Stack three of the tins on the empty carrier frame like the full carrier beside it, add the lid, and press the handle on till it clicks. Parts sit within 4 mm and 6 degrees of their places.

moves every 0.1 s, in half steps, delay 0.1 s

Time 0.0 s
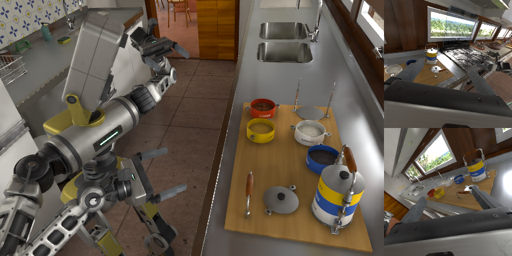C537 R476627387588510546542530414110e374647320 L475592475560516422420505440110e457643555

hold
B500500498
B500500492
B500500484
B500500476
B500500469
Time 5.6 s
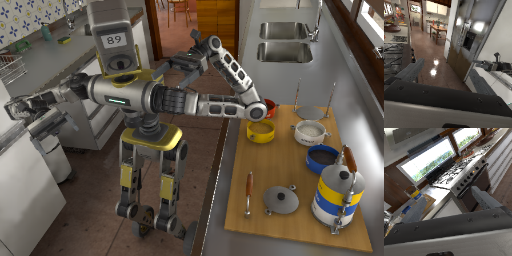C537 R388627422566511426427530439110e298647507 L473592444438516423423505563110e547643478

R503500499 B499500549
B500500556
B500500562
B500500567
B500500572
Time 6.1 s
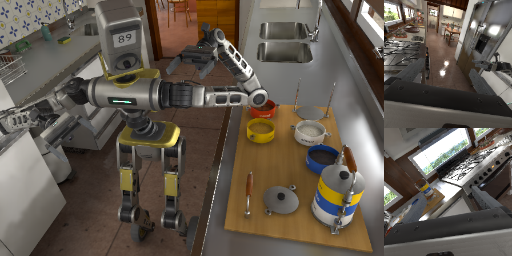C537 R407627416580511440440530426110e303647479 L486592455455516412412505547110e551643505

B500500576
L500500500 B500500579
B500500581
B500500583
B500500583
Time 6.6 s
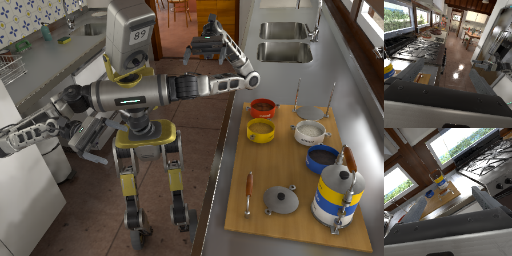C537 R437627415594511467465530411110e319647444 L501592475483516403402505518110e548643542

B500500582
B500500581
B500500579
B500500575
B500500571
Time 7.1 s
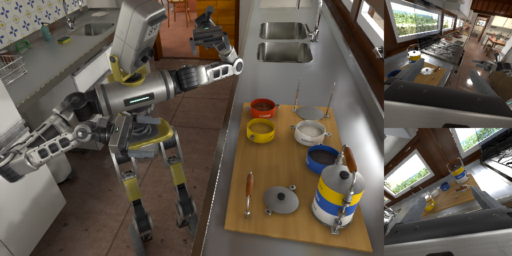C537 R465627422599511496493530405110e344647415 L509592499512516402401505488110e534643577

B500500566
B500500560
B500500554
B500500547
B500500540
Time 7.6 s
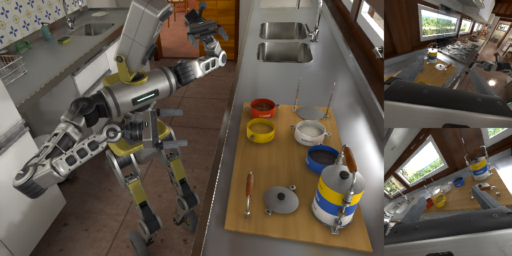C537 R485627434598511519515530406110e367647400 L510592519535516408406505466110e517643599

B500500532
R498500499 B500500523
B500500514
L499500497 B500500506
hold
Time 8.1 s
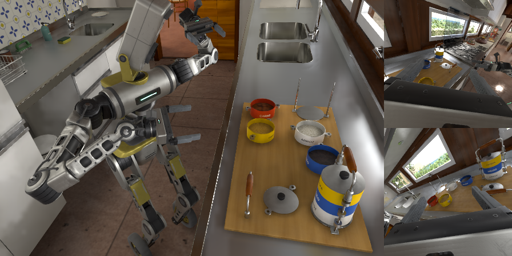C537 R490627438596511525521530407110e376647395 L509592524541516410409505460110e510643606

hold
hold
hold
L512502496
L529504492
L550510486502498501500
